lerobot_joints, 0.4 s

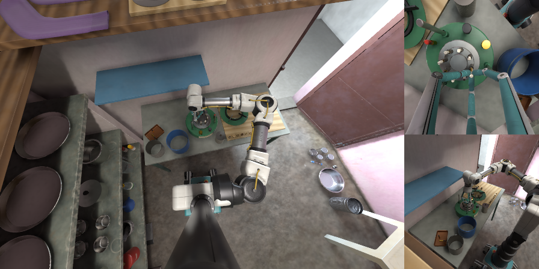R joints 99 26 -99 108 95 -83 -26, 537 -8 173, 0 0 -100, -31 95 0, 4, tips 0 -9 198, 7 4 199, -8 4 199. Torso joints 375. Base. Camera 55 -10 1074, 36 -3 -93, -9 -100 0
{"j1.pos": 99.2, "j2.pos": 25.6, "j3.pos": -98.7, "j4.pos": 108.4, "j5.pos": 94.7, "j6.pos": -83.1, "j7.pos": -26.0, "grip.pos": 2, "thumb_x.pos": 0.0, "thumb_y.pos": -8.7, "thumb_z.pos": 198.5, "index_x.pos": 6.8, "index_y.pos": 3.7, "index_z.pos": 198.9, "middle_x.pos": -7.5, "middle_y.pos": 4.0, "middle_z.pos": 198.7, "t1.pos": 375.2, "forward.pos": 0.0, "left.pos": 0.0, "turn_left.pos": 0.0}

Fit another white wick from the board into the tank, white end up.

{"j1.pos": 97.1, "j2.pos": 25.5, "j3.pos": -99.9, "j4.pos": 108.3, "j5.pos": 92.3, "j6.pos": -81.6, "j7.pos": -25.8, "grip.pos": 0, "thumb_x.pos": 0.0, "thumb_y.pos": 0.2, "thumb_z.pos": 195.5, "index_x.pos": -6.0, "index_y.pos": -3.2, "index_z.pos": 193.1, "middle_x.pos": 4.6, "middle_y.pos": -2.8, "middle_z.pos": 193.7, "t1.pos": 375.2, "forward.pos": -0.1, "left.pos": 0.0, "turn_left.pos": 0.0}
